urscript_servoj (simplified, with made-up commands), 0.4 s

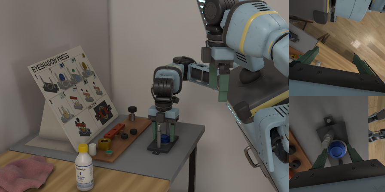R joints 124 58 -91 132 94 -90 10, 383 -229 32, -1 0 -100, -90 43 1, 62. L joints 18 134 65 110 -30 107 -119, 284 231 370, 0 0 -100, 0 100 0, 110. Torso joints 371. Base. Camera 518 1249 693, -4 -95 -31, -100 4 -1
right: servoj([2.1651, 1.0060, -1.5913, 2.3059, 1.6381, -1.5757, 0.1733])
right: rq_move(111)
left: servoj([0.3196, 2.3316, 1.1344, 1.9225, -0.5239, 1.8679, -2.0751])
left: rq_move(0)
set_torso([0.371])
set_base([0.000, 0.000, 0.0000])

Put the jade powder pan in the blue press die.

right: servoj([2.1938, 1.0047, -1.5621, 2.2987, 1.6862, -1.6044, 0.1702])
set_base([0.000, 0.000, -0.0001])
